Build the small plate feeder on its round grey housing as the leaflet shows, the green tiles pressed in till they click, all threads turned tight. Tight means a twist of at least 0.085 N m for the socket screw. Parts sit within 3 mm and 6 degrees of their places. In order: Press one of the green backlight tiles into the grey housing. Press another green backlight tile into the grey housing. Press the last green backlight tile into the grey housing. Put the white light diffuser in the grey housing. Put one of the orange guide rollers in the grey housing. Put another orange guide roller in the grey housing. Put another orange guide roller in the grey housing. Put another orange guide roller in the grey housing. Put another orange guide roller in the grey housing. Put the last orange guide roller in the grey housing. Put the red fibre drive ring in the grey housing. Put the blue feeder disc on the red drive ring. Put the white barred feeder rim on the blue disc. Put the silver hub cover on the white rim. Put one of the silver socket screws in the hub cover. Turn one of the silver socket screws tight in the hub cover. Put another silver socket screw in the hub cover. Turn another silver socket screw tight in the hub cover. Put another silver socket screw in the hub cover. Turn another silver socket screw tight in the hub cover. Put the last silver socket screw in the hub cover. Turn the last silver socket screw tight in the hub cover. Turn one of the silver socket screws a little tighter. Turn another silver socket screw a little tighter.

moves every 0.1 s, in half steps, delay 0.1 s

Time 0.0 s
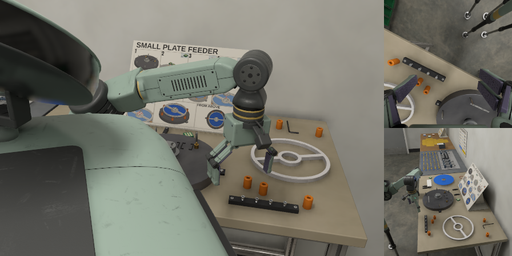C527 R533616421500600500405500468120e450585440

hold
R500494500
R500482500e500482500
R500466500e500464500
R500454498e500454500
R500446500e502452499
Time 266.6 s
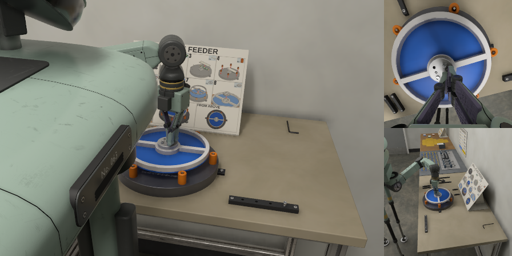C527 R491623475500600501582500443000e404581459

R498512501500618502500e498502500
R498512501500618500500e497498497
R498512501500616502500e498508501
R498512501500616502500e500506502
R500512502500618502500e498500500
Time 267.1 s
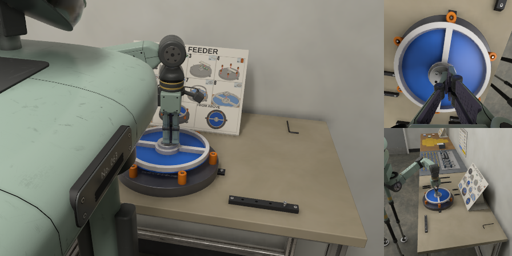C527 R491623474500600501476501403000e404582459

R500512502498616500500e498506501
R500512502498620500500e498508501
R500512502500620500500e500510502
R500512502500618500500e497498497
R501512502500618500500e500506502
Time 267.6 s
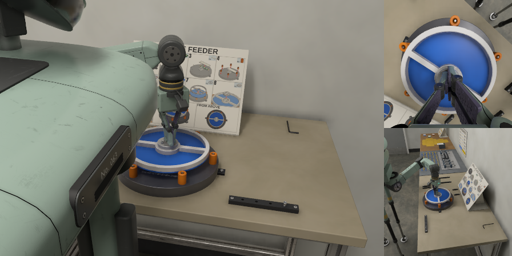C527 R491623474500600500406501466000e404582459

R501512502500620500500e500504502
R501512502500618500500e500506502
R502512500500620502500e500500500
R502512500500618500500e503516507
R502512500498612501500e505536515
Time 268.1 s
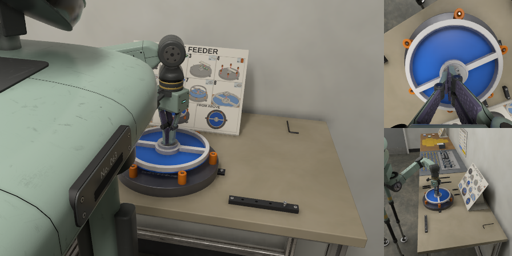C527 R491623475500600501427500568000e404581459

R500512500498570501500e504528511
R500512500500528500500e501516504
R500512500500506500500
hold
R500510500
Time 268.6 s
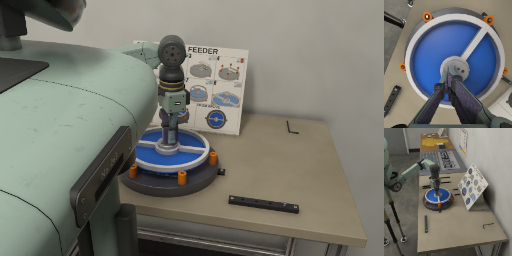C527 R491623474500600500461500592000e405586461

R500502500
R500494500500496500500
R500492500500474500500
R500494500500444500500
R500498500500418500500
R500500500500400500507
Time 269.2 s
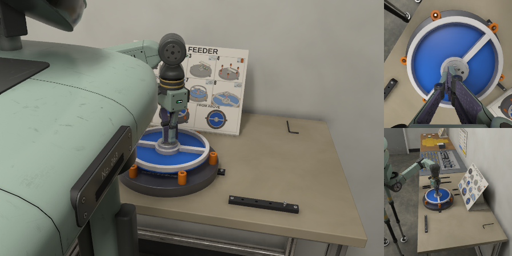C527 R491622474500600500443500582000e405583460

R500500498500392500500e493448476
R500498498500392500500e495454478
R500498498500392500500e496480489
R500500498500390498508e497496495
R500500500500392498500e498504500
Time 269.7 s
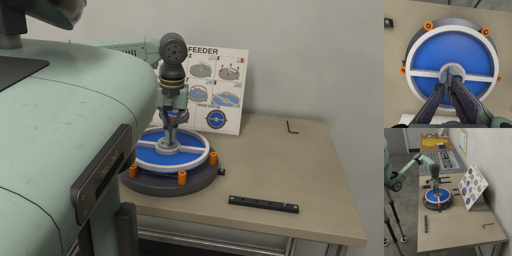C527 R491621474500600500400500498000e404573455

R500498500500394500506e500500500
R500500498500392500500e503506505
R500500498500390500500e500500500
R500500498500392500500e500500500
R500498498500390500500e497492495
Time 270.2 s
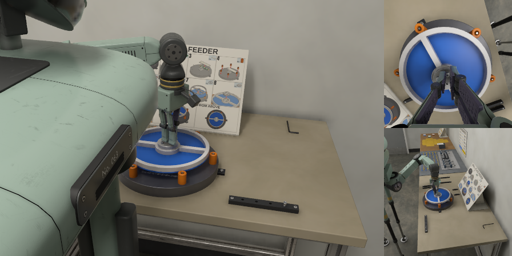C527 R491621474500600500459500409009e404573455

R500498498500392500500e500496498
R500500500500390500504e500496498
R500500500500392500500e501508504
R500500498500390500505e500504502
R500500498500392500500e500504502
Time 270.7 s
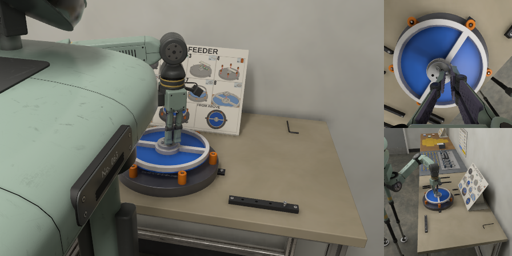C527 R491621473500600500557500418014e404573455

R500498498500392500500e499494498
R500498498500392500500e499494498
R500500500500396500500e500496498
R500500500500408500500e501508504
R500500500500428500503e501512506
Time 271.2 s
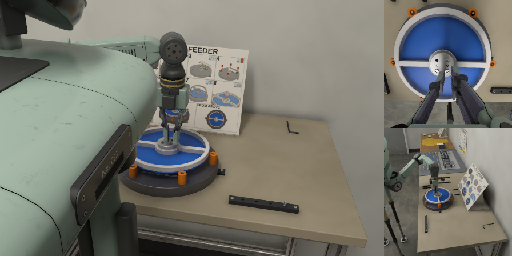C527 R491621473500600500600500494014e404572454

R500504498500460500500
R500508498500486500500
R500510500
R500512502
R500510500
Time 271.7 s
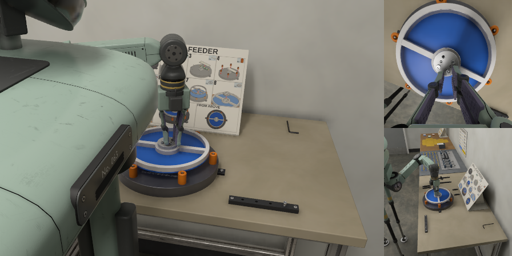C527 R491622473500600500596500528017e404574455

R500506500
hold
R500500500500500500483
R500500500
hold
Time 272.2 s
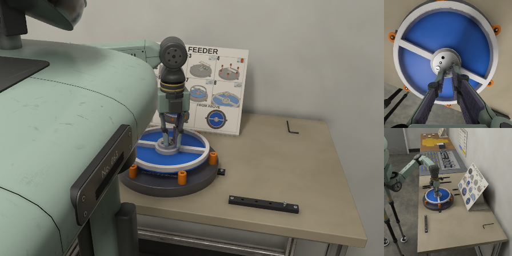C527 R491624473500600500596500528017e403574455

hold
hold
hold
R500500500500508500500
R498500500500544500500
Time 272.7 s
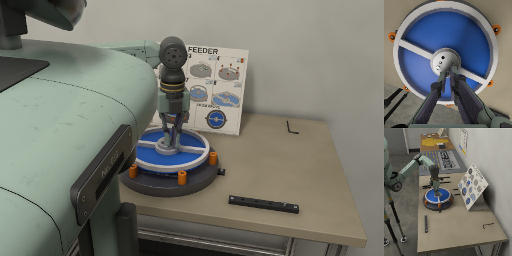C527 R491624473500600500596500528008e403574455

R496500501500584500500e500542518
R494500501500604500500
R493500503500598500500e497514503
R496500501500564500500
R498500500500524500500
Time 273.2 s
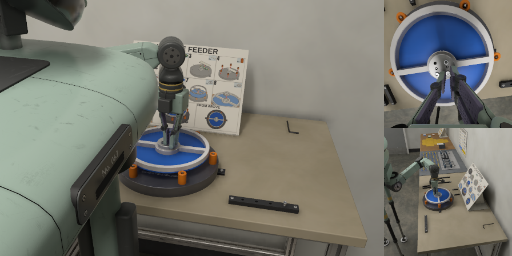C527 R490624473500600500591500460009e403581458

hold
hold
R500500500500498500510
R500500500500498500505
hold
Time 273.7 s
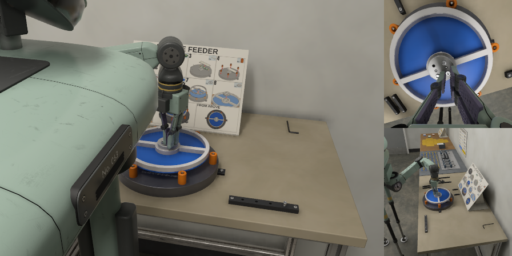C527 R490624473500600500587500450009e403581458

hold
hold
R498492500
R500482500500502500500
R510480494500506500500
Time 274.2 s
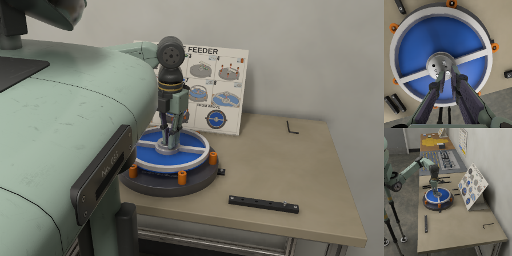C527 R490623473500600500587500451014e403581458

R524482487500512502500
R550476473500524502500
R574470458500536500503
R595474446500544500500
R604486442500548500504
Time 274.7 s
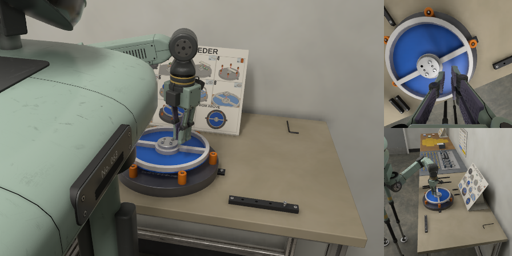C527 R500616468500600500577500436014e413577461

R605500440500550498500
R605510440500552498500
R604518442500550498500
R604524442500550498500
R602528442500550500500
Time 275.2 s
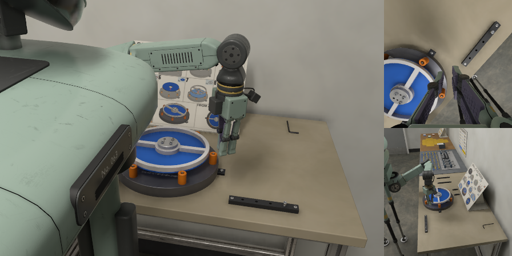C527 R529617452500600500539500408018e443575468

R602532442500550500504
R600538443499548498500
R590540449499544498500
R570540463500534498500
R549540475500524498500
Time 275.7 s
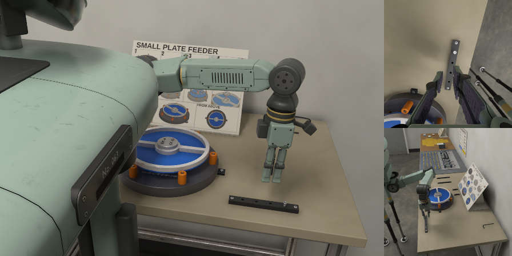C527 R558627436499600500491500400022e476581465

R526532488
R507522497500504498500
hold
hold
R500500500
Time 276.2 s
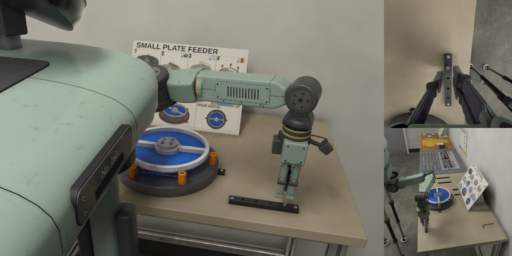C527 R563633434499600500483500402022e480583465

hold
R500502500
R500506500
R500514500
R502522500499498498500
R502526500
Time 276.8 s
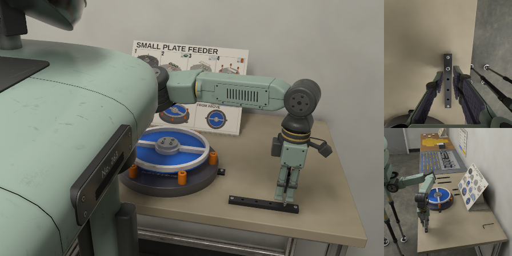C527 R563636433500600500483500401022e479585465

R500526500
R500524498
R500516500
R500510500e501512502
hold
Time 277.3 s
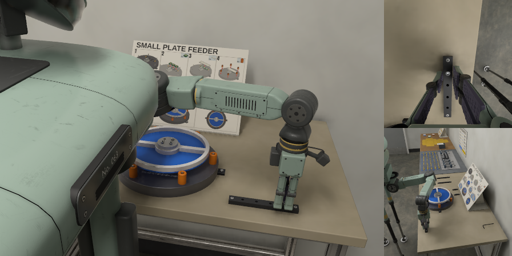C527 R563641433501600500483500401022e479587466

R500500500500500500484
hold
R500500500
hold
hold
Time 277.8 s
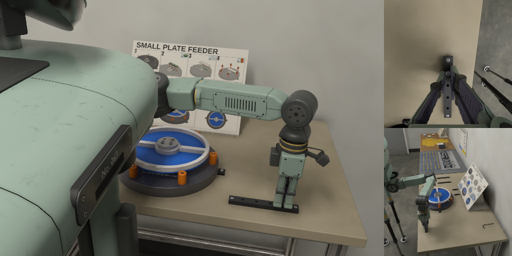C527 R563641433501600500484500401009e479588466

hold
R500500500
R500492500
R498480501
R488464507500504500500
R475452517500510500500
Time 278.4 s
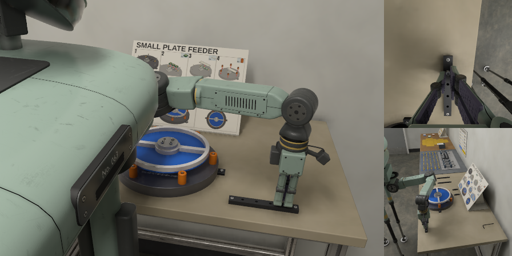C527 R563639433501600500484500401009e479587466

R449448533500522500500
R427448548500532502500
R410450559500538502500
R402452565500542502500e398486515
R397456570500544502500e388478506
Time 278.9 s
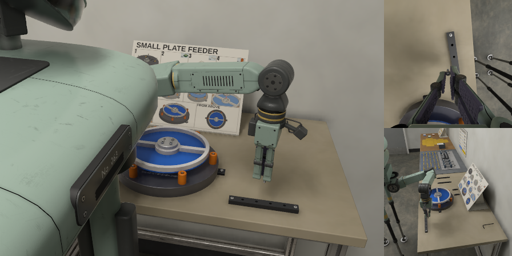C527 R545624445501600500458500409009e457582470

R395460570500546502500e391486501
R396466568500546502500e391482491
R393472571501546502500e391486484
R393480571501546502500e393486477
R393488571500546502500e397500476
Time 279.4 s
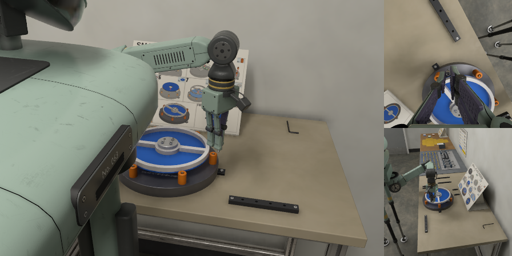C527 R519615462501600500427501432009e432579468

R390494573500546502500e399500468
R395500570500544502500e408494462
R410508559501538502500e424494464
R432514545502530500500e448510477
R461518528502518500500e470514489
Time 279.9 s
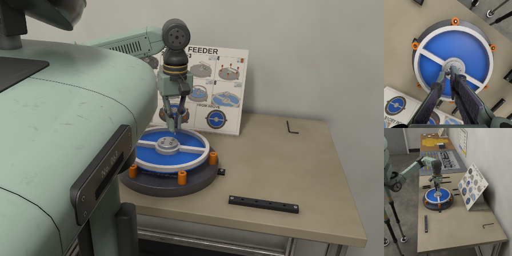C527 R491614479500600499406500466009e407578459

R485516513500508500500e488512497
R497510503
hold
hold
R500506500
